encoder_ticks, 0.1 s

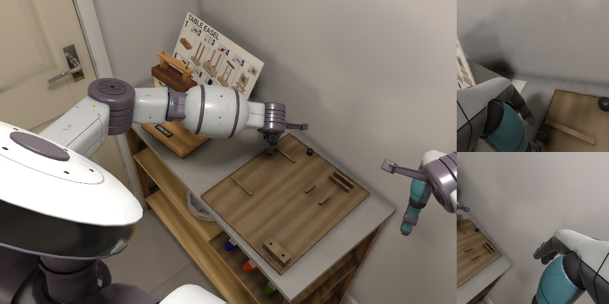R joints 9 110 12 127 81 -54 50, 576 -387 421, 0 0 -100, 100 0 0, 119, tips 21 -14 152, 30 130 154, 6 130 155. L joints 91 21 -95 73 43 -76 96, 859 67 56, -4 -3 -100, -83 -55 5, 17, tips 22 -32 153, 23 -84 155, 9 -54 93. Torso joints 521. Base. Camera -27 -307 1129, 55 34 -76, 52 -86 0
2155,3305,2185,3492,2969,1432,2617,119,21,-14,152,30,130,154,6,130,155,3079,2288,971,2876,2539,1179,3139,17,22,-32,153,23,-84,155,9,-54,93,521,0,0,2048

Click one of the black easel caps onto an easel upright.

2155,3305,2185,3492,2969,1432,2617,119,21,-14,152,30,130,154,6,130,155,3077,2288,971,2875,2537,1181,3140,17,22,-32,153,22,-84,155,9,-54,93,521,0,0,2048
